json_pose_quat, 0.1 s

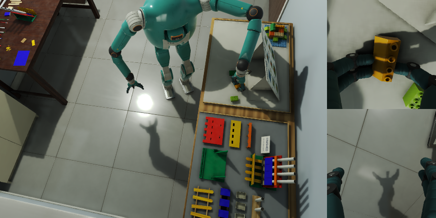R 72 -418 339, 0 -1 -100, 1 100 -1, 126, tips 0 -75 146, 12 74 147, -12 74 147. L 558 299 786, 8 1 -100, 99 12 9, 27, tips 0 24 128, 12 -19 130, -12 -21 129. Base. Camera 1244 -280 2304, -42 3 -91, 28 95 -10
{"right": {"position": [0.072, -0.418, 0.339], "rotation": [0.000, -0.003, -1.000, 0.003], "gripper": 0.126, "thumb": [0.000, -0.075, 0.146], "index": [0.012, 0.074, 0.147], "middle": [-0.012, 0.074, 0.147]}, "left": {"position": [0.558, 0.299, 0.786], "rotation": [0.028, 0.662, 0.748, 0.032], "gripper": 0.027, "thumb": [0.000, 0.024, 0.128], "index": [0.012, -0.019, 0.130], "middle": [-0.012, -0.021, 0.129]}, "base": [0.000, 0.000, 0.000]}

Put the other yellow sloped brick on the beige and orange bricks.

{"right": {"position": [0.072, -0.418, 0.340]}, "left": {"position": [0.557, 0.299, 0.786], "rotation": [0.028, 0.662, 0.749, 0.031], "gripper": 0.012, "thumb": [0.000, 0.005, 0.119], "index": [0.012, -0.002, 0.122], "middle": [-0.012, -0.007, 0.123]}}
